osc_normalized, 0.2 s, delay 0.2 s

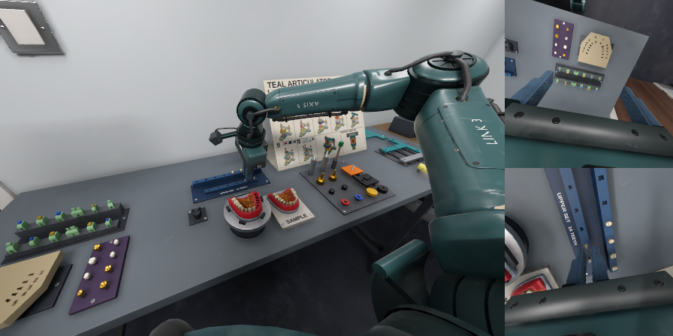R 487 -178 41, 19 0 -98, 98 -3 19, 10. L 380 268 257, 0 0 -100, 0 100 0, 110. Base. Head -23 35. Camera 110 -34 345, 75 -32 -57, -39 -92 0

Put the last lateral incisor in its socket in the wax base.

[0.000, 0.006, -0.024, -0.007, -0.012, 0.001, 0.87, 0.000, 0.000, 0.000, 0.000, 0.000, 0.000, -1.00, 0.000, 0.000, 0.000, 0.000, 0.000]
